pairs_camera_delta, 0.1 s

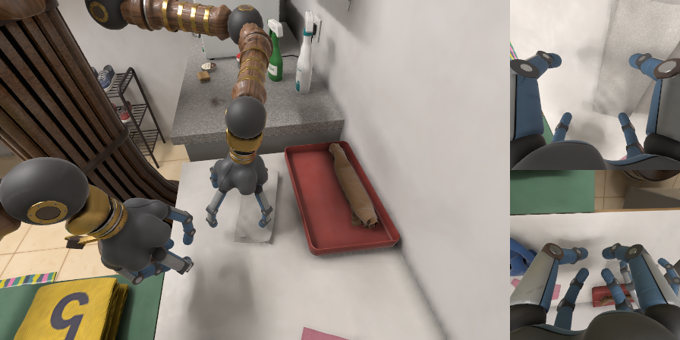R -172 178 511, 29 54 79, 60 -75 29, 44, tips 0 -32 179, 32 0 179, 0 32 179, -32 0 179. L -48 90 664, -11 68 73, 66 -50 56, 162, tips 0 91 178, 91 0 179, 0 -90 179, -91 0 179. Base. Camera 1419, -5 -68 -74

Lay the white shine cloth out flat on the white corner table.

R: grip=+1 thumb thumb_x=+0 thumb_y=+0 thumb_z=+0 index index_x=+0 index_y=+0 index_z=+0 middle middle_x=+0 middle_y=+0 middle_z=+0 ring ring_x=-1 ring_y=+0 ring_z=+0 | L: position x=-3 y=+0 z=+0 thumb thumb_x=+0 thumb_y=+0 thumb_z=+0 index index_x=+0 index_y=+0 index_z=+0 middle middle_x=+0 middle_y=+0 middle_z=+0 ring ring_x=+0 ring_y=+0 ring_z=+0 | base forward=+0 left=+0 turn_left=+0.0
